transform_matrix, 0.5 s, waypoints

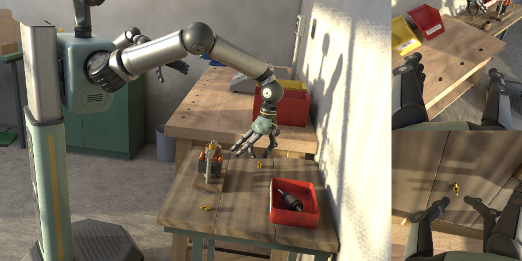R 525 -549 47, -8 0 -100, -98 20 8, 27, tips 0 -23 145, 23 103 129, 0 21 147, -23 102 129. L 494 77 205, 29 -83 -48, -95 -19 -25, 126, tips 0 76 145, 23 -74 147, 0 -74 147, -23 -74 147. Camera -352 -1507 621, 49 79 -36, 86 -51 5
right matrix: -0.201 -0.976 -0.085 0.525 -0.979 0.202 0.004 -0.549 0.013 0.084 -0.996 0.047; gripper: 0.027; thumb: 0.000 -0.023 0.145; index: 0.023 0.103 0.129; middle: 0.000 0.021 0.147; ring: -0.023 0.102 0.129
left matrix: -0.112 -0.950 0.290 0.494 -0.530 -0.190 -0.827 0.077 0.841 -0.246 -0.482 0.205; gripper: 0.126; thumb: 0.000 0.076 0.145; index: 0.023 -0.074 0.147; middle: 0.000 -0.074 0.147; ring: -0.023 -0.074 0.147

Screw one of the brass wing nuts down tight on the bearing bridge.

right matrix: -0.209 -0.974 -0.085 0.524 -0.978 0.210 0.005 -0.548 0.013 0.084 -0.996 0.043; thumb: 0.000 -0.022 0.145; middle: 0.000 0.020 0.147; ring: -0.023 0.102 0.130
left matrix: -0.111 -0.950 0.290 0.494 -0.529 -0.191 -0.827 0.078 0.841 -0.245 -0.482 0.205
